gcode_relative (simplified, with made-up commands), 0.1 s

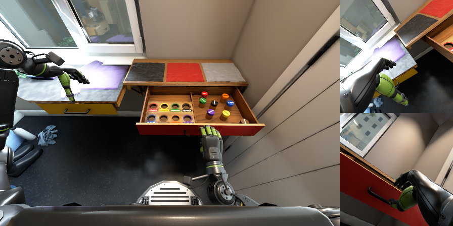R 352 -143 84, 82 0 -58, 58 -1 82, 39, tips 15 20 124, 21 74 125, 4 74 125, -13 74 122, -28 76 109. L 479 383 240, 0 0 -100, -100 0 0, 96, tips 15 12 123, 21 -106 124, 4 -106 125, -13 -107 122, -28 -104 102. Base. Head 0 50. Camera 97 1 543, 64 0 -77, 0 -100 0

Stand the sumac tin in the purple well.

T1 G91 G1 X0.1 Y-1.6 Z4.5 A0.0 B0.0 C0.0 S38.8
